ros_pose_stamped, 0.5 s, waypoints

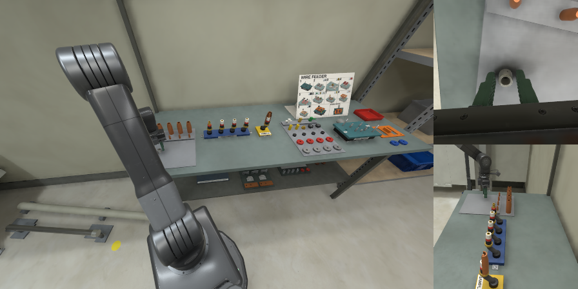R 556 -31 19, 0 0 -100, -10 -100 0, 31. Base. Camera -97 -40 620, 62 -35 -70, -49 -87 0
pose: {position: {x: 0.5561, y: -0.0308, z: 0.0193}, orientation: {x: -0.999, y: 0.048, z: 0.001, w: 0.001}}
gripper: {position: 0.0309}
base: {forward: 0.0000, left: 0.0000, turn_left: 0.000}

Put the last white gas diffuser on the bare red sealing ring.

pose: {position: {x: 0.5561, y: -0.0303, z: 0.0196}, orientation: {x: -0.999, y: 0.048, z: 0.001, w: 0.001}}
gripper: {position: 0.0000}
base: {forward: 0.0000, left: 0.0001, turn_left: 0.000}
